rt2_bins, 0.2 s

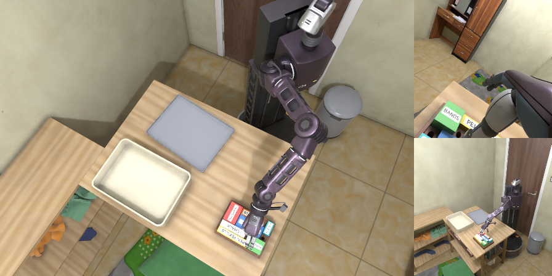R 583 -480 964, 25 -6 -97, 58 -79 20, 81, tips 12 -10 103, 21 89 104, 5 90 105, -8 34 56, -18 33 50. Base. Camera 624 -607 2148, -37 9 -92, 40 92 -7

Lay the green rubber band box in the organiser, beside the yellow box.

0 118 130 132 115 125 126 0 128 128 128 128 128 128 128 128 128 128 128 128 128 128 128 128 128 128
